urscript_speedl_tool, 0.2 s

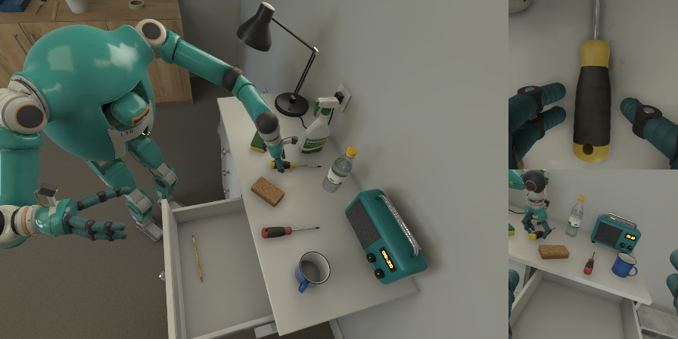R -253 524 254, 95 14 27, 31 -39 -87, 126, tips 0 -75 146, 12 74 147, -12 74 147. L 173 759 591, 36 93 5, 4 4 -100, 47, tips 0 33 145, 12 -32 146, -12 -32 146. Camera 1625, 7 81 59, 100 -9 0

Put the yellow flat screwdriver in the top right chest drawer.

speedl(in_tool([0.000, 0.000, 0.000, 0.00, 0.00, 0.00]), a=5) # right
rq_move(0) # right
set_thumb([0.000, 0.000, 0.000]) # right
set_index([0.000, 0.000, 0.000]) # right
set_middle([0.000, 0.000, 0.000]) # right
speedl(in_tool([0.000, 0.000, 0.000, 0.00, 0.00, 0.00]), a=5) # left
rq_move(177) # left
set_thumb([0.000, -0.013, 0.000]) # left
set_index([0.000, 0.011, 0.000]) # left
set_middle([0.000, 0.011, 0.000]) # left
